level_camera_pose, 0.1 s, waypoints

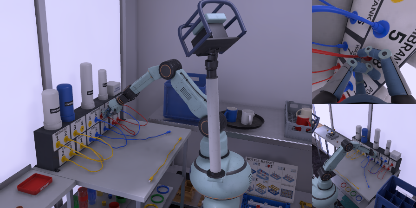R -320 746 1899, -69 70 16, -62 -70 35, 24, tips 0 27 100, 9 -13 133, -9 -13 133. Base. Camera 889, 1 33 94, 100 -2 0
R420687725431570516438430535024t500500500i500500500m500500500 B500500500

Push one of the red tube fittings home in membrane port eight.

R420687725430570517438430535008t500501501i487512499m510509499 B500499500
